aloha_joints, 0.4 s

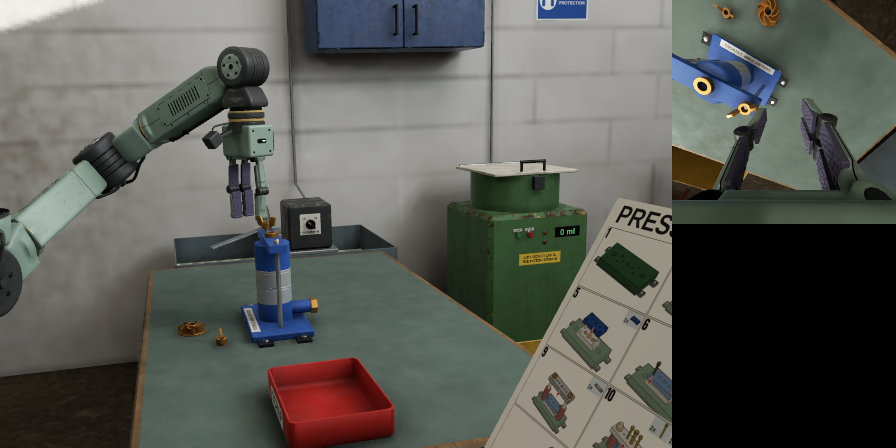R joints -62 113 62 91 64 115 109, 671 89 183, 0 0 -100, -51 86 0, 44. Torso joints 551. Base. Camera 582 -1113 370, 19 96 -18, 98 -20 -3
[-1.079, 1.964, 1.084, 1.589, 1.125, 2.007, 1.895, 0.37, 0.551, 0.000, 0.000, 0.000]

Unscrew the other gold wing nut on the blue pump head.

[-1.039, 1.960, 1.058, 1.638, 1.102, 2.011, 2.005, 0.37, 0.550, 0.000, 0.000, 0.000]
